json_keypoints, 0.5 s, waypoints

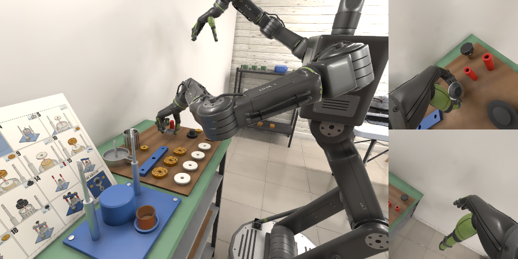R 548 -223 414, 0 0 -100, 100 0 0, 96, tips 15 -12 123, 21 106 124, 4 106 125, -13 107 122, -28 104 102. L 574 105 49, 0 0 -100, -100 -1 0, 41, tips 15 -17 124, 23 -74 125, 6 -73 125, -10 -41 58, -21 -39 53. Base. Camera 193 816 416, 32 -85 -41, -93 -37 4
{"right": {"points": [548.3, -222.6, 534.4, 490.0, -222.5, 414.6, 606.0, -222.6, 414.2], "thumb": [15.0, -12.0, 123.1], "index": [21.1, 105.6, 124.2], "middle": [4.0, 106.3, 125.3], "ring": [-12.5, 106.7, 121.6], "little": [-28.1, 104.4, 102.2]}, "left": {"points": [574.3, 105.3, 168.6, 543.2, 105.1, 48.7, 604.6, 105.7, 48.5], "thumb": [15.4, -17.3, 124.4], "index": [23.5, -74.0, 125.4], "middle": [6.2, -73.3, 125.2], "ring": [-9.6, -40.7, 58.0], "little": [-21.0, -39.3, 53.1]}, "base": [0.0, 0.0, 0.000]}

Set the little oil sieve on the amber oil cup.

{"right": {"points": [547.6, -221.3, 535.3, 489.2, -221.2, 415.4, 605.2, -221.3, 415.1]}, "left": {"points": [511.3, 201.5, 187.7, 488.3, 194.5, 67.8, 533.6, 206.8, 67.6], "thumb": [16.2, -31.7, 122.5], "index": [22.6, -66.3, 124.2], "middle": [6.1, -65.6, 123.1], "ring": [-10.5, -41.5, 56.4], "little": [-20.9, -40.0, 52.2]}, "base": [-0.1, -0.1, 0.000]}
